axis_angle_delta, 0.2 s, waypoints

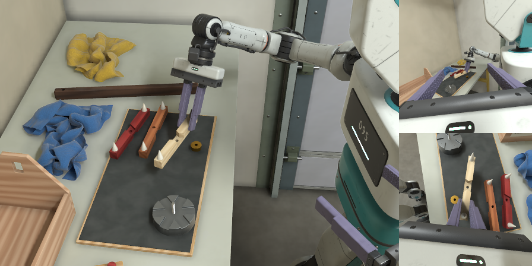R 485 -293 75, 26 42 -87, 86 -52 0, 21. L 244 204 346, 39 -92 -7, -92 -39 1, 128. Base. Camera 540 700 940, -7 -74 -67, -100 9 0

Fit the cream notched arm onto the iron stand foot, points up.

right position: 0.4 3.9 2.5; rotation: 0.88 -0.37 0.29 0.1; gripper: 0.0
left position: 0.0 0.1 -0.1
base: 0.0 0.0 0.0
